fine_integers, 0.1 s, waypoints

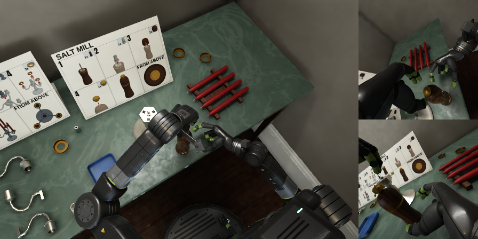R 419 -106 76, 32 88 -35, 94 -34 0, 72, tips 15 3 124, 24 90 125, 6 90 125, -10 40 66, -21 39 60. L 441 -51 210, 1 0 -100, -42 91 0, 43, tips 15 -18 125, 23 -76 126, 6 -76 125, -10 -40 66, -21 -39 60. Base. Camera 170 187 1055, 33 -25 -91, -50 -86 6
41862,-10597,7638,-17611,-12276,-12250,7224,1493,311,12448,2353,9024,12536,603,9046,12522,-1005,4010,6596,-2141,3894,5965,44078,-5129,20988,-6771,30612,14,4342,1463,-1775,12454,2326,-7599,12581,607,-7634,12528,-1002,-4000,6600,-2095,-3938,5984,0,0,0

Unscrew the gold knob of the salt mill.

43113,-6935,6601,-17611,-12273,-12251,7237,1512,360,12444,2279,9028,12538,599,8990,12534,-1014,3945,6630,-2109,3872,6021,43954,-5114,17804,-6772,30612,14,4348,1469,-1758,12455,2324,-7618,12583,603,-7653,12533,-1007,-4001,6563,-2141,-3968,5852,0,-26,-2
